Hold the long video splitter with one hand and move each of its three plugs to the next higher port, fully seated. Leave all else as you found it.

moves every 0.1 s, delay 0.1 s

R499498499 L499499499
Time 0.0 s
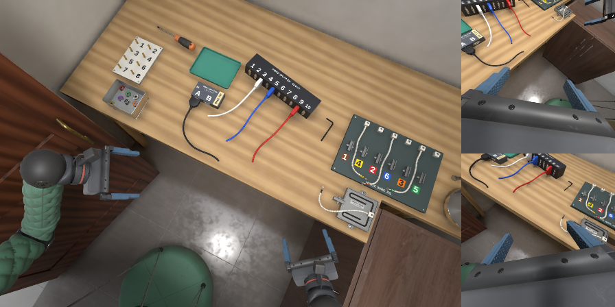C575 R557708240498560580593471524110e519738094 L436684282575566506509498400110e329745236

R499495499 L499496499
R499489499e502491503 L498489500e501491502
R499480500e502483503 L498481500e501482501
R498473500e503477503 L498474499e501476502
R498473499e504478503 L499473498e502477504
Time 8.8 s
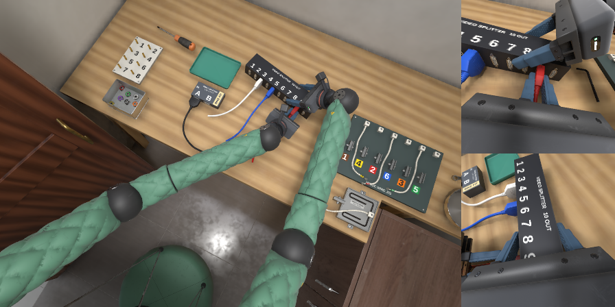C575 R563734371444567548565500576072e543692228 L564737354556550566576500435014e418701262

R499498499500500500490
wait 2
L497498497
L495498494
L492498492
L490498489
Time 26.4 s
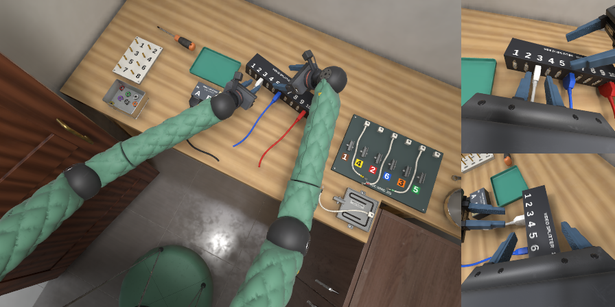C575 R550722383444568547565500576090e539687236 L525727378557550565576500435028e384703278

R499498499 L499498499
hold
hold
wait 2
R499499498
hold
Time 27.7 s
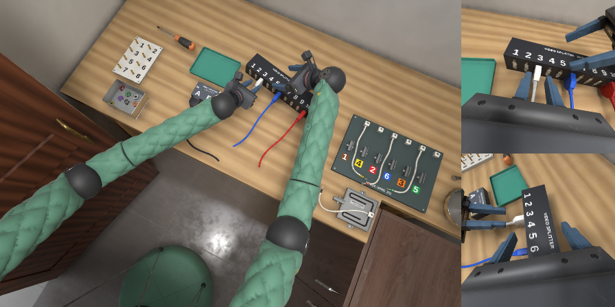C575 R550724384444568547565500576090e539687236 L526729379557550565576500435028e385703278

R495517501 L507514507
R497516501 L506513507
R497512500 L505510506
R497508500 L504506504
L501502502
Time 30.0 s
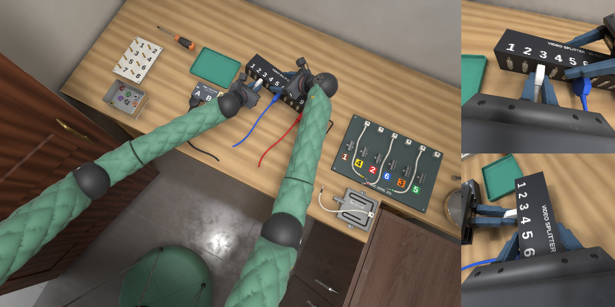C575 R548734385444568547564500576072e535688238 L529737383557550566576500435014e391701277

L490498487e498505495
L496498488
R500498500500501500500 L504499489
L510499490
L513499491
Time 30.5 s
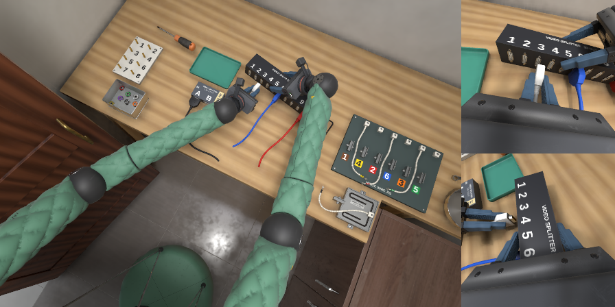C575 R548734385444568547565500576072e535687239 L528737377557550565576500435014e388704275

L512498494
L507498497
L503498500
hold
hold
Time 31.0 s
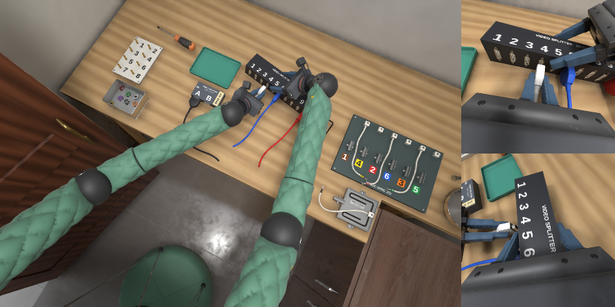C575 R548734385444568547565500576072e535687239 L533737375557550565576500435014e392704274

R499498499
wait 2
L501498501
L503498503500499500500
L504497504
L503497504500499500500
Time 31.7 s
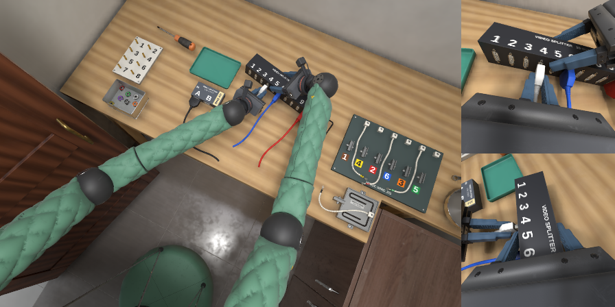C575 R548734385444568547565500576072e535687239 L534737376556550566576500435014e394703274

L502498504
R498498498 L503498503
R497498497501499500500 L504498505
R495498496500498500500 L505498506
R494498495500497500500 L505498507
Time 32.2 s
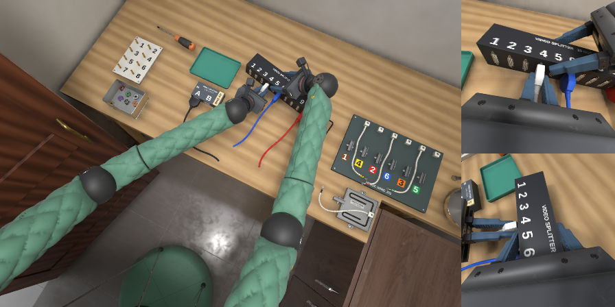C575 R549734385445568549566499575072e535687238 L536737378555551566577500436014e397701275

R493498494 L506498507501500499500
hold
hold
R494498495499498501500 L502497502
R496498497 L499497500
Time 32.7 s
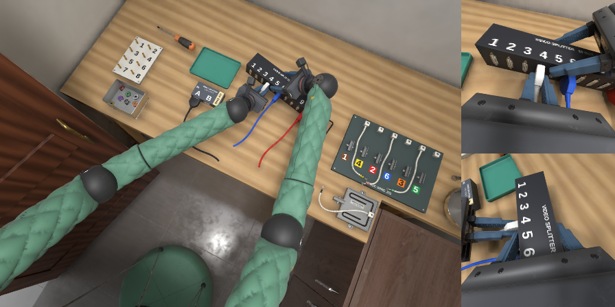C575 R549734385446568549566498575072e535688237 L536737379555551566577500436014e398700275

R497498498499499501500 L498497498
L498497498
R498498499 L498497497
hold
R498498499500500500500
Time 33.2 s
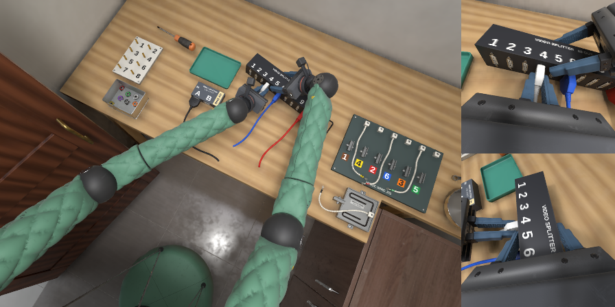C575 R549734385444568548565500576072e535687238 L536737379555551566577500436014e397701275

hold
L498498499500500500500
hold
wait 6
R498498499500500500511 L498498499500500500510
hold
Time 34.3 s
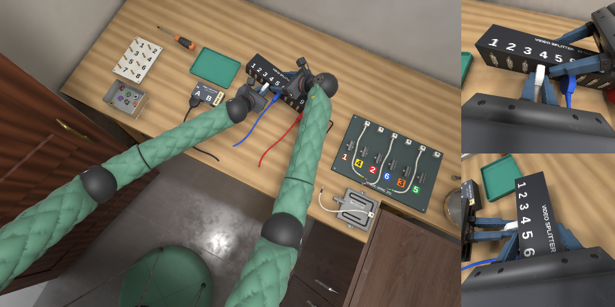C575 R549734385445568548565500576072e535687238 L536737379555551566577500436014e397701275

hold
hold
hold
R500492498 L498493496
R500483498 L494487492501500499500
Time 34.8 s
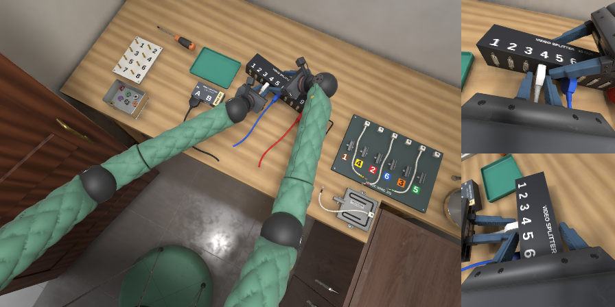C575 R548734385444568548565500576083e535687238 L535737379555551566577500436024e397701275

R499471499 L490477488
R498461499500500500507 L486470485500500499536
R499455499 L486463484
R499454499e503485511 L486463485e489499505
R499460499e501486512 L489466488e494497505
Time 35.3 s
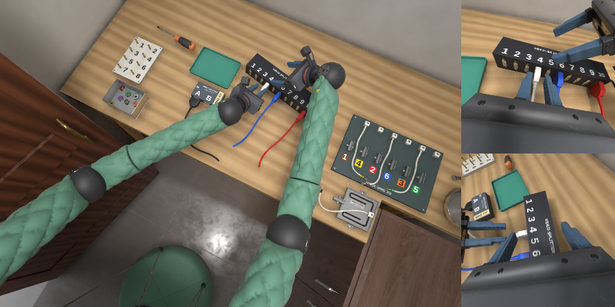C575 R548717385445568548565500576090e539686237 L530724372556550566577500436024e388703276

R499469499e500486512 L492474491e498496505
R500480499500500500500 L495482495e502495504
R499490499
hold
hold
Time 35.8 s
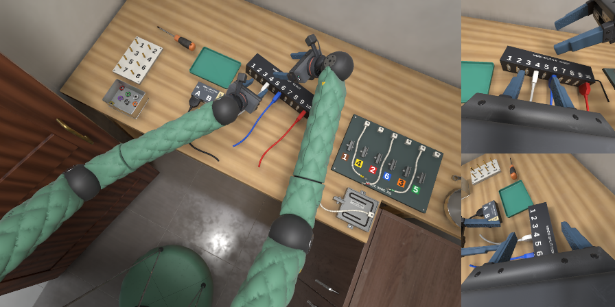C575 R549706385445568548565500576090e540684237 L527715369556550566577499436060e384704277

hold
hold
hold
R499498499
hold
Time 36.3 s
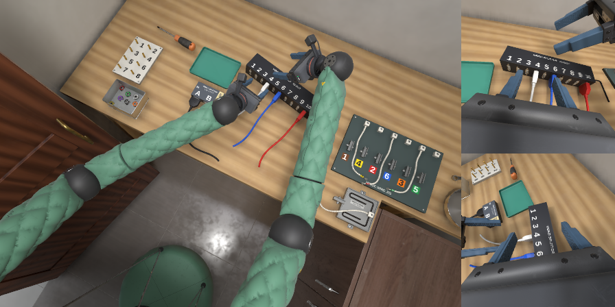C575 R548706385445568548565500576090e540684237 L527715369556550566577499436060e384704277

hold
hold
hold
hold
hold
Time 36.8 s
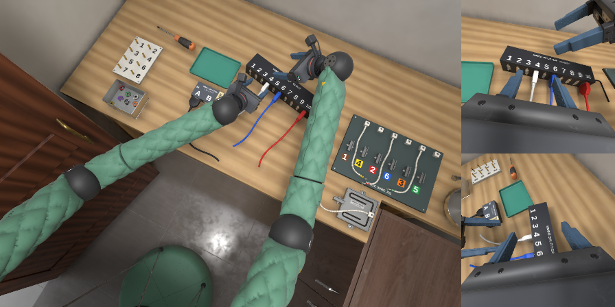C575 R549707385445568548565500576090e540684237 L527715369556550566577499436060e384704277

done
